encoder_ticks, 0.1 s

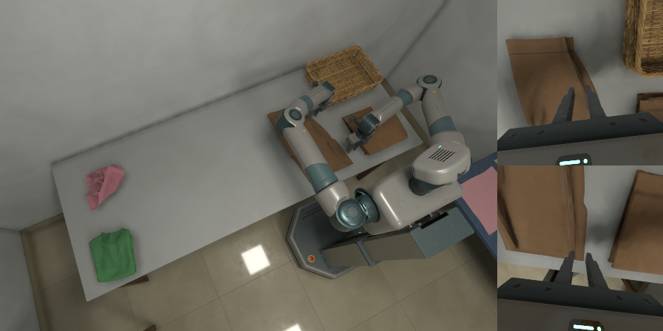R joints 76 37 -99 136 74 -85 101, 368 -134 101, -9 0 -100, 0 -100 0, 28. L joints 89 4 -111 77 92 -68 77, 643 -48 93, 4 0 -100, 7 -100 0, 28. Torso joints 774. Base. Camera 84 663 1519, 29 -17 -94, -43 -90 3
2908,2464,920,3594,2892,1079,3195,28,3064,2099,782,2924,3094,1270,2923,28,774,0,0,2048

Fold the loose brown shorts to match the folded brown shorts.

2875,2417,905,3591,2845,1073,3245,26,3055,2107,777,2999,3076,1274,3023,25,774,0,0,2048
